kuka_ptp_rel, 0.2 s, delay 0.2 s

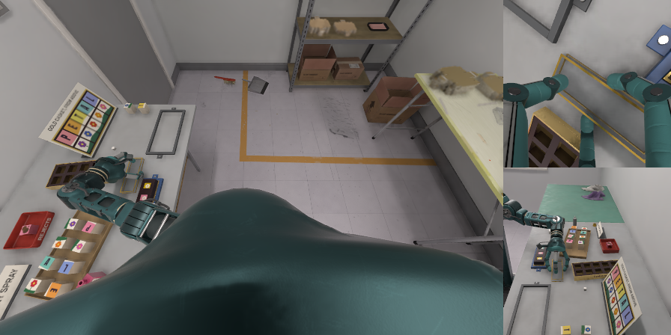R joints -64 47 43 -67 -73 -97, 486 457 27, 47 -7 -88, -87 12 -47, 59, tips 0 -35 153, 31 18 153, -37 22 153. Torso joints 603. Base. Camera 92 -9 678, 45 -6 -89, -14 -99 0

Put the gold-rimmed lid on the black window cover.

PTP_REL {A1 -0.49, A2 -2.61, A3 10.46, A4 1.69, A5 -3.69, A6 -7.14}
GRIP(44.8)
